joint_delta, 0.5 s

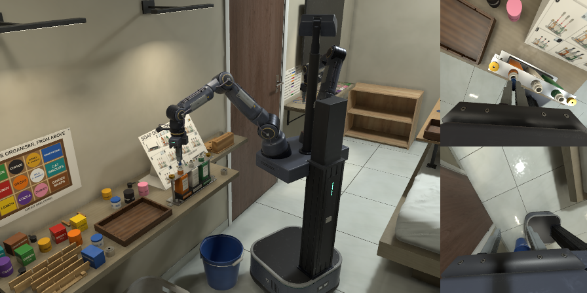R joints 34 15 8 95 -22 63 70, 402 -439 197, 0 0 -100, -100 -4 0, 55. L joints 43 28 -64 71 30 76 -61, 116 702 214, 1 -1 -100, 66 -75 1, 6. Torso joints 580. Base. Camera -1305 1409 982, 76 -50 -41, -56 -83 -2

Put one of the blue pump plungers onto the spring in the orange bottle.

L495500497505495495506494 B500500500
